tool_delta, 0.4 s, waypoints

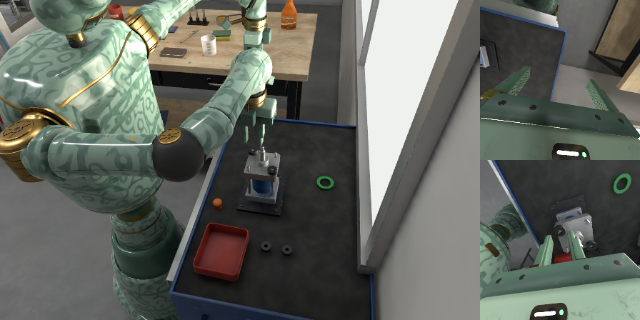R 2 615 688, -1 100 0, 96 1 -29, 30. L 21 573 989, 0 100 0, 22 0 98, 110. Base. Camera 795, -4 71 70, 100 5 0

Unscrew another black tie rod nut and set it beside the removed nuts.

R501500540500500500500 L500500500 B500500500
